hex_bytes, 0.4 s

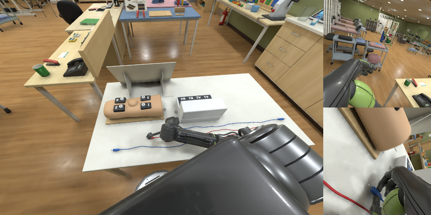R 74 641 315, 37 93 3, -11 1 99, 1, tips 18 34 106, 18 57 108, 6 43 64, -10 41 58, -21 41 52. L -546 61 97, -22 54 81, 98 16 16, 96, tips 15 12 123, 21 -106 124, 4 -106 125, -13 -107 122, -28 -104 102. Base. Head -27 53. Camera 649, 0 80 60, 100 0 0

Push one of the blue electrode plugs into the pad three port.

93D8067E0800800800FF48008008008008008008008157EE7FB81A7E17FE8057F47FA7F080A800800800000800800800800800800800800800800800800800800800800800800800800
